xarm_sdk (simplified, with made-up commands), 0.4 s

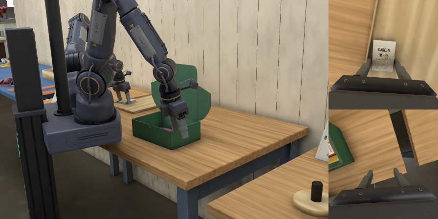R 289 -406 127, 21 0 -98, 1 -100 0, 60. L 401 539 22, 19 8 -98, 38 -93 0, 67. Base. Camera -237 -1451 531, 40 88 -27, 91 -42 -4
right.set_servo_cartesian([288.8, -406.0, 127.2, 179.8, -12.2, 0.8])
right.set_gripper_position(466)
left.set_servo_cartesian([401.1, 539.3, 21.6, 179.9, -11.9, 22.2])
left.set_gripper_position(521)
base.move(0.0, 0.0, 0.0)

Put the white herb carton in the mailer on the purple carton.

right.set_servo_cartesian([288.5, -405.9, 127.3, 179.9, -12.3, 0.8])
left.set_servo_cartesian([400.8, 538.8, 21.5, 180.4, -12.1, 22.1])
left.set_gripper_position(474)
base.move(0.2, 0.2, 0.0)
